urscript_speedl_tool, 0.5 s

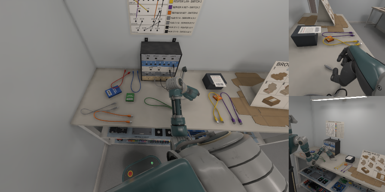R 314 569 425, 27 85 46, 88 -3 -47, 12, tips 18 28 107, 18 65 108, 7 44 74, -10 40 66, -22 39 59. Base. Camera 634, 0 82 58, 100 0 0

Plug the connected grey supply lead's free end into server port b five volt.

speedl(in_tool([-0.020, 0.001, 0.029, -0.11, 0.08, 0.24]), a=5)
rq_move(224)
set_thumb([0.000, 0.000, 0.000])
set_index([0.000, 0.000, 0.000])
set_middle([0.000, 0.000, 0.000])
set_ring([0.000, 0.000, 0.000])
set_little([0.000, 0.000, 0.000])
set_base([0.000, 0.000, 0.000])
